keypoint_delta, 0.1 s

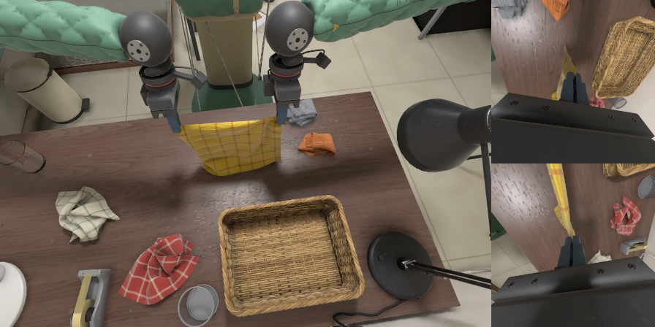R -176 517 323, 2 96 -27, 8 -27 -96, 2. L 80 517 344, 2 97 -26, 8 -26 -96, 3. Base. Camera 740, -1 92 40, 100 1 0

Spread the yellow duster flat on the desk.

R503479472501497486501498495 L503480473500493485499498493 B500500500
